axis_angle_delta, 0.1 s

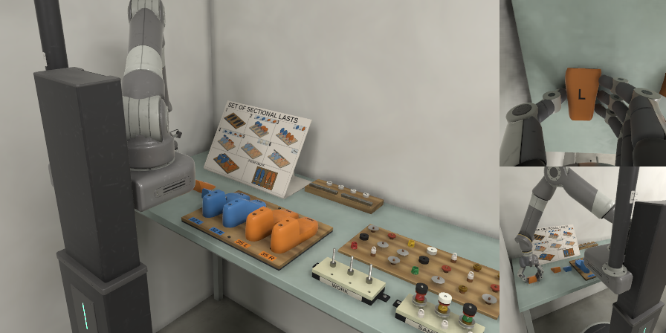R 417 409 23, 0 -1 -100, 3 -100 1, 53, tips 0 -40 175, 30 36 178, 0 37 178, -30 35 177. Base. Camera -545 -892 709, 69 61 -38, 66 -75 1

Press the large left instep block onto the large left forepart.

position: -0.1 0.0 -0.2; rotation: 0.42 0.89 0.18 0.2; gripper: 3.6; thumb: 0.0 4.4 -1.8; index: 0.0 -2.4 -0.7; middle: 0.0 -2.6 -0.7; ring: 0.0 -2.3 -0.6
base: 0.0 0.0 0.0
